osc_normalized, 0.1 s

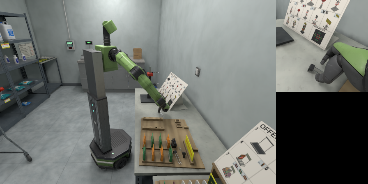R 266 -561 892, 5 40 -92, 99 -13 0, 20, tips 15 22 124, 15 71 126, 7 44 74, -10 40 66. Base. Camera -582 -1279 1579, 57 71 -42, 79 -62 1

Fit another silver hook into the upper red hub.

[0.010, 0.040, -0.011, 0.011, 0.000, 0.009, 0.58, 0.000, 0.000, 0.000, 0.000, 0.000, 0.000, 0.000, 0.000, 0.000, 0.000, 0.000, 0.000, 0.000, 0.000, 0.000]
